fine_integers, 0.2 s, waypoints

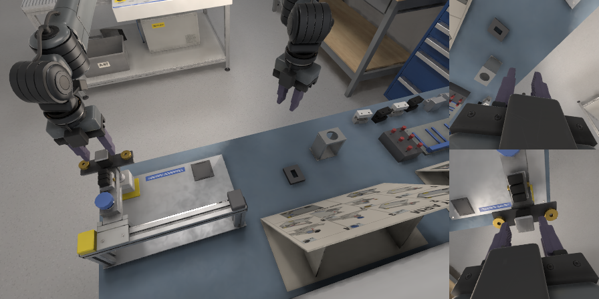R 218 -287 1027, 0 1 -100, 0 -100 -1, 50. L 215 212 1046, 0 0 -100, -86 -50 0, 31. Base. Camera 625 -77 1500, -56 15 -82, 28 96 -2
21827,-28749,102692,-31342,-70,-64,4972,21482,21169,104632,-27197,15659,20,3053,0,0,0

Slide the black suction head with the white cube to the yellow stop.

21776,-28875,105892,-31385,-73,-22,4972,21474,21105,104641,-27203,15659,14,3053,-10,-11,0
